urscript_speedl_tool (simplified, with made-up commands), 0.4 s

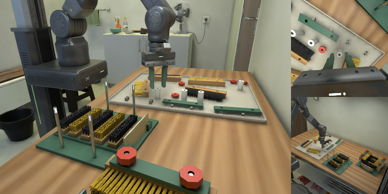R 43 238 698, 0 100 0, -95 0 -31, 34. Base. Camera 301, 0 38 92, 100 1 0

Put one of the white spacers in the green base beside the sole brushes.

speedl(in_tool([0.000, -0.001, 0.036, 0.00, 0.00, 0.00]), a=5)
rq_move(176)
set_base([0.000, 0.000, 0.000])
